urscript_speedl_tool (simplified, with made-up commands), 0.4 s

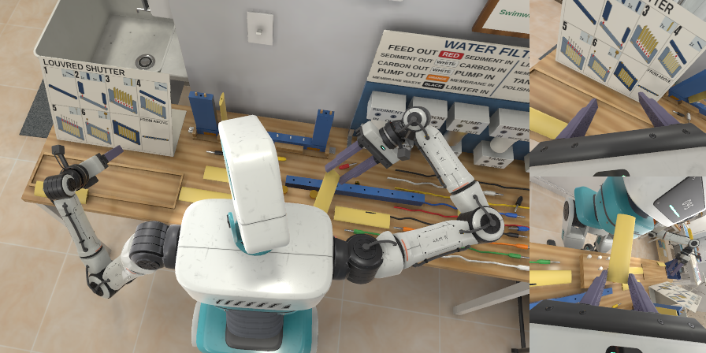R 205 1090 517, -70 65 -28, -71 -61 36, 49. L -492 1193 619, 11 71 70, 87 -41 28, 96. Base. Camera 2106, 0 91 42, 100 0 0

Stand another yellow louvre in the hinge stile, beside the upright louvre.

right: speedl(in_tool([-0.001, 0.219, 0.101, -0.24, -0.09, -1.19]), a=5)
right: rq_move(180)
left: speedl(in_tool([0.000, 0.000, 0.000, 0.00, 0.00, 0.00]), a=5)
left: rq_move(63)
set_base([0.000, 0.000, 0.000])
